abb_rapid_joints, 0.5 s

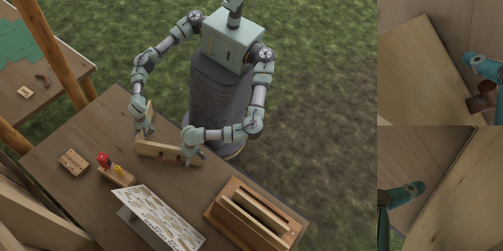R joints 71 17 -75 63 106 -108 139, 603 -118 818, -2 3 -100, 48 -88 -3, 56, tips 0 -31 146, 31 23 147, -30 25 146. L joints 78 31 -92 83 -129 96 54, 558 175 823, 1 0 -100, 87 50 1, 58, tips 0 41 147, 28 -20 146, -29 -20 146. Torso joints 356. Base. Camera 1037 539 2141, -41 -32 -86, -64 76 2
T_ROB_R: MoveAbsJ [71.0,16.8,-75.3,62.6,105.8,-107.9,139.1], vmax, fine, tool0;
T_ROB_R: g_MoveTo 56.1;
T_ROB_R: Set_thumb [0.0,-30.7,146.4];
T_ROB_R: Set_index [30.9,22.6,146.5];
T_ROB_R: Set_middle [-30.4,24.5,146.4];
T_ROB_L: MoveAbsJ [78.2,30.5,-92.2,82.7,-128.8,95.8,54.2], vmax, fine, tool0;
T_ROB_L: g_MoveTo 58.1;
T_ROB_L: Set_thumb [0.0,41.4,146.6];
T_ROB_L: Set_index [28.2,-19.6,146.0];
T_ROB_L: Set_middle [-29.3,-20.1,145.9];
Set_torso [356.4];
Set_base [0.0,0.0,0.0];

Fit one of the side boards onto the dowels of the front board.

T_ROB_R: MoveAbsJ [71.0,16.6,-75.4,62.4,105.7,-107.9,139.1], vmax, fine, tool0;
T_ROB_R: g_MoveTo 108.0;
T_ROB_R: Set_thumb [0.0,-52.7,146.4];
T_ROB_R: Set_index [64.0,31.1,141.8];
T_ROB_R: Set_middle [-51.1,28.9,145.8];
T_ROB_L: MoveAbsJ [78.1,30.4,-92.3,82.3,-128.7,95.8,54.0], vmax, fine, tool0;
T_ROB_L: g_MoveTo 89.1;
T_ROB_L: Set_thumb [0.0,53.1,146.9];
T_ROB_L: Set_index [44.9,-26.4,146.7];
T_ROB_L: Set_middle [-45.0,-26.5,146.6];
